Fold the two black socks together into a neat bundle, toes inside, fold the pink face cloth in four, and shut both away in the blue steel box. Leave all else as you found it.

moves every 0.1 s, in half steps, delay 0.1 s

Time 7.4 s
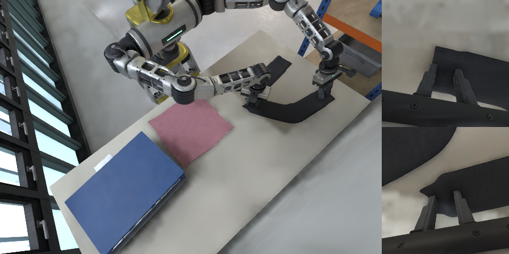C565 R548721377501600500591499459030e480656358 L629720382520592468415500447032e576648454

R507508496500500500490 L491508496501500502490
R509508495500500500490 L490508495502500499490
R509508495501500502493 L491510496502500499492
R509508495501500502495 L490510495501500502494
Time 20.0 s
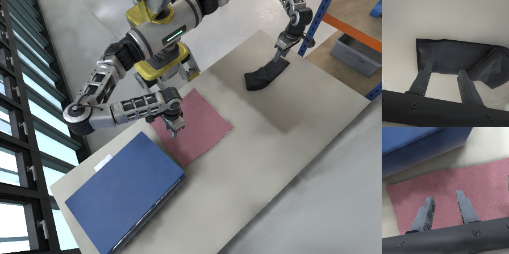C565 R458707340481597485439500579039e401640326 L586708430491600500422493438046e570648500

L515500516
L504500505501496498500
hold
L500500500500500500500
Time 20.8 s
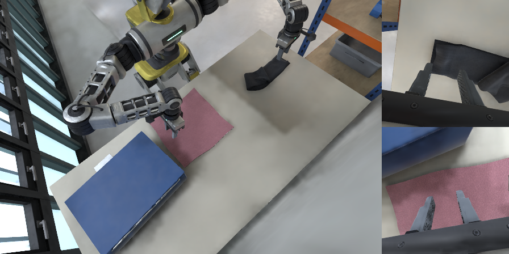C565 R458707340481597485439500579039e401640326 L589710434500600500429500430046e569650503

L497550497
L500530500500502500500
L500512500500502500490
L497508497500500500490
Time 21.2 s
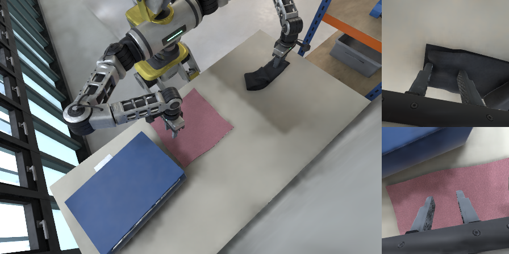C565 R458707340481597485439500579039e401640326 L588721433500600500428500431046e570651501

L491508492500500500490
L489508491
L487508491e503492489
L487508491501500502490
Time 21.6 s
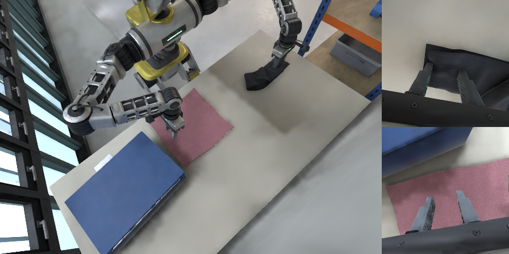C565 R458707340481597485439500579039e401640326 L587721431501600500427500431042e570651500

L487508491501500502490
L490508495500500500490
L496508499500500500490
L498508501501500502490
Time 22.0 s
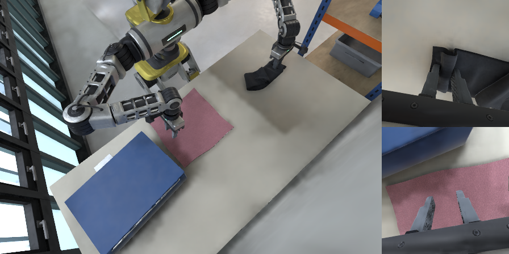C565 R458707340481597485439500579039e401640326 L585721429501600500427500431022e571649498

L499508502501500502492
L499508502501500502493
L499508502500500500495
L496488499503504497500
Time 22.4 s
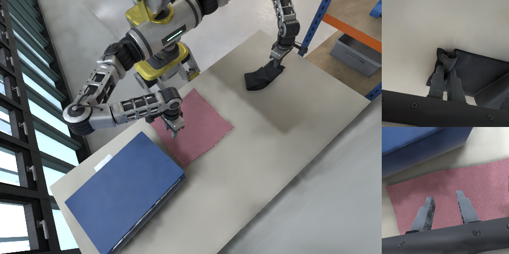C565 R458707340481597485439500579039e401640326 L585721429500600500427500431008e571649498

L492460494507510494500
L480436481510514491500
L463428467513518486500
L451438454513518482500
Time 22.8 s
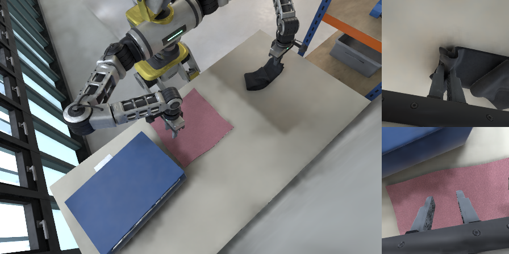C565 R458707341481597485439500579039e401640326 L582713427505600504423506436008e572647496

L441452446515518479500e517454416
L431472449517518478500e513452400
L424488453516518477500e506458390
L420508461516518475500
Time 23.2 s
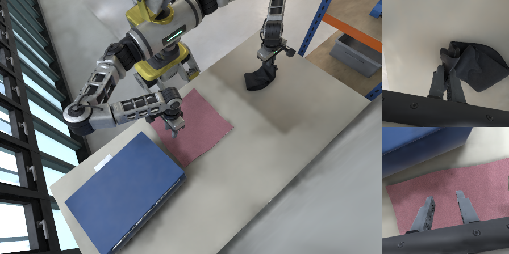C565 R458707340481597485439500579039e401640326 L570702417521597513418525449007e575638479

L420526469514520471500
L438542479514520469500
L461552486514518469509
L479538492508512479500
